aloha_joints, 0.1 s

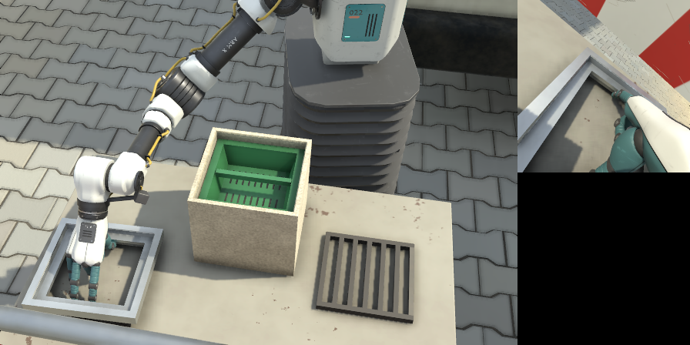R joints 28 47 71 45 -63 -3, 527 -585 5, -5 1 -100, 98 -20 -5, 94, tips 14 -21 117, 25 135 105, 5 40 64, -12 138 105, -28 100 105. Torso joints 233. Base. Camera 1341 -274 1145, -70 2 -72, 2 100 0
[0.495, 0.821, 1.239, 0.788, -1.096, -0.049, 0.98, 0.014, -0.021, 0.117, 0.025, 0.135, 0.105, 0.005, 0.040, 0.064, -0.012, 0.138, 0.105, -0.028, 0.100, 0.105, 0.233, 0.000, 0.000, 0.000]

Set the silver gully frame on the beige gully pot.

[0.478, 0.845, 1.282, 0.798, -1.097, -0.021, 1.00, 0.015, -0.036, 0.108, 0.024, 0.142, 0.099, 0.005, 0.041, 0.064, -0.012, 0.147, 0.095, -0.028, 0.100, 0.105, 0.233, 0.000, 0.000, 0.000]
